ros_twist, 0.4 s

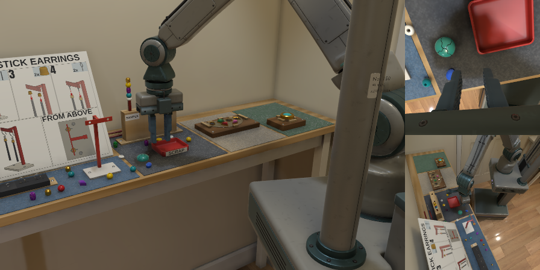R 425 385 68, 0 1 -100, 26 -97 -1, 27. Camera -543 446 455, 92 -16 -37, -17 -98 1

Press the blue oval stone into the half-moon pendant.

twist: {linear: {x: -0.061, y: 0.072, z: -0.049}, angular: {x: 0.01, y: 0.00, z: -0.70}}
gripper: {position: 0.027}
